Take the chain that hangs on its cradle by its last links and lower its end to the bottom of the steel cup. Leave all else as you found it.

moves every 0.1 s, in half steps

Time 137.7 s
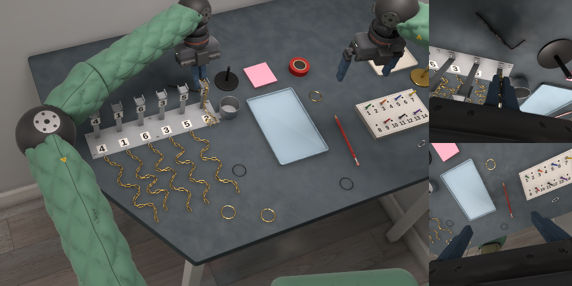C557 R617748459500600500598500521110e722712390 L522793480515593466592500539006e441736394

L493412517508500503500e526462506
L497400510514500505500e520450500
L507404491517500507500e509448491
L523432460521500508500e493456483
L541464437525500510500e486462479
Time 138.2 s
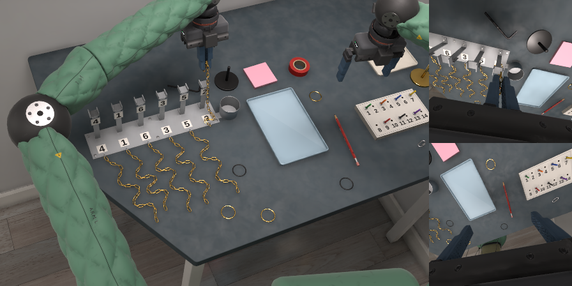C557 R617748459500600500598500521110e722711390 L525772478509597479592500539006e441722390

L559502439525500510500e499476490
L574528456525500508500e519490508
L574554482519500508500e536510525
L562568499516500505500e540522531
L538570503512500503500e532530529
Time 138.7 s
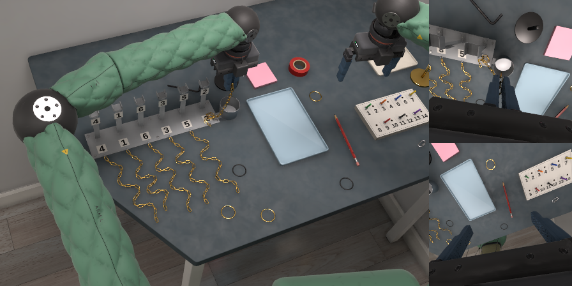C557 R617748459500600500598500521110e722711391 L542784472501600497592500539006e444718391

L516560499508500501500e516530519
L500534496e509524513
Le507516509
hold
L500496498
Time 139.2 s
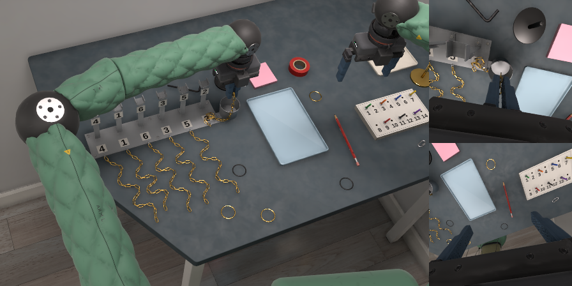C557 R617747459500600500598500521110e722712390 L543790471500600500592500539006e444721392

hold
hold
hold
L498514498
L498532498
L498544498
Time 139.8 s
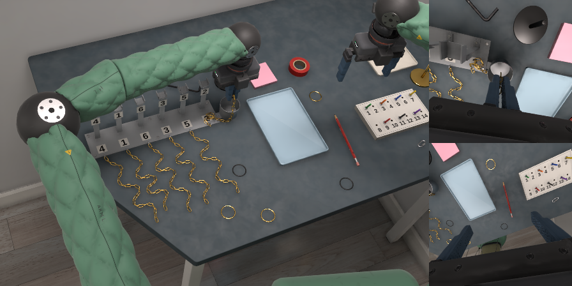C557 R617747459500600500598500521110e722712390 L543794472500600500592500539006e444723393

L498544498502498502500
L498540498
L500532498
L498524498e509520511
L498520498e509514509
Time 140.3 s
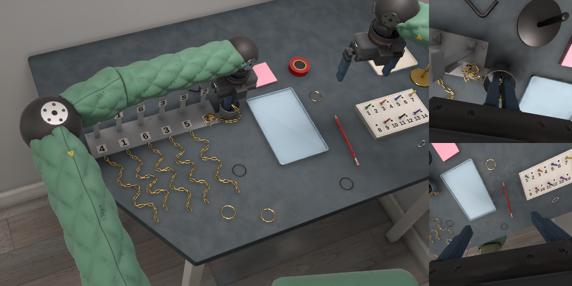C557 R617748459500600500598500521110e722712390 L543804472499600500592500540006e444728394

L498510498
hold
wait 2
L498496498500500500510
L498496498500500500509
hold
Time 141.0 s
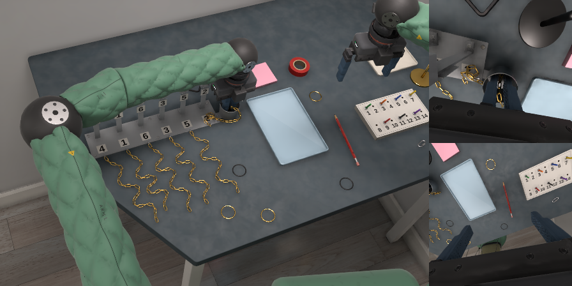C557 R617748459500600500598500521110e722711390 L543806472499600500592501540013e445728395

hold
L500494498
L500482498
L498466498
L498446498
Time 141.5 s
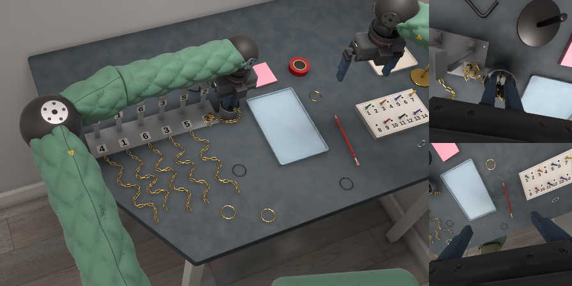C557 R617748459500600500598500521110e722711390 L543803472499600500592501540015e445727394

L498428498500500498540
L498414498500502498540e508468495
L498404498500502500540
L498402498500500500538
L498408496
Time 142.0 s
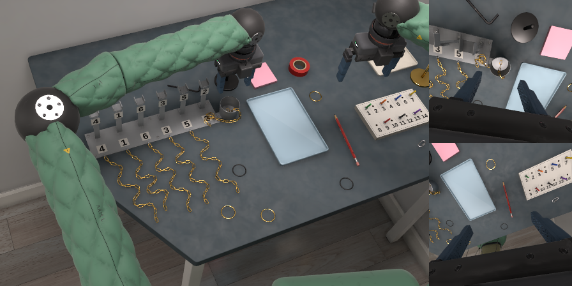C557 R617747459500600500598500521110e722711390 L543779472500600500592500539070e445717391

R498496498 L498418498e514472497
L498436498e516476499
L498464498
L498486498
hold
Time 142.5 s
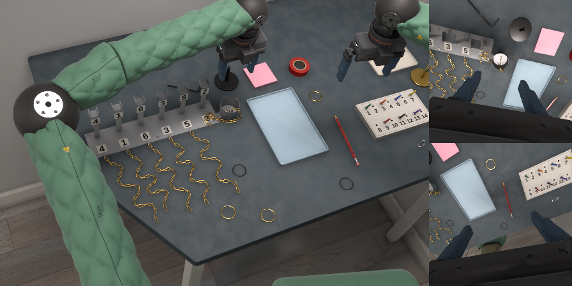C557 R617747459500600500598500521110e722711390 L543769472500600500592500539070e446711389

hold
hold
hold
hold
hold
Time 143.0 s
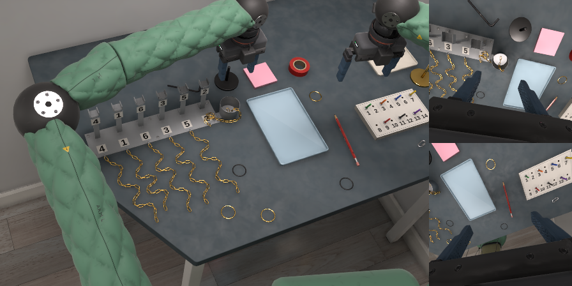C557 R617747459500600500598500521110e722711390 L543769472500600500592500539070e446711389

hold
hold
hold
hold
hold
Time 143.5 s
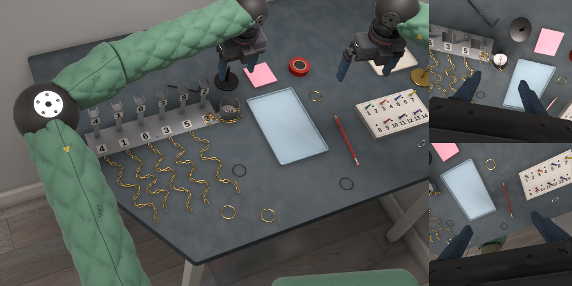C557 R617747459500600500598500521110e722711390 L543769472500600500592500539070e446711389

done
